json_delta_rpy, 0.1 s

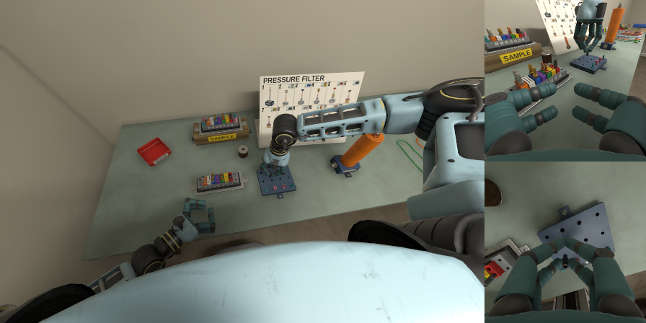R 394 -184 75, 0 0 -100, -43 -90 0, 0, tips 19 -6 131, 19 7 130, -19 11 132, -19 -11 131. L 299 62 76, 61 -76 -22, -78 -63 0, 20, tips 19 18 109, 19 -18 109, -19 -18 109, -19 18 109. Base. Head -11 58. Camera 119 -14 624, 52 -10 -85, -19 -98 0

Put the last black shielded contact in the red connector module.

{"right": {"position": {"x": 1.2, "y": 25.0, "z": 2.1}}}
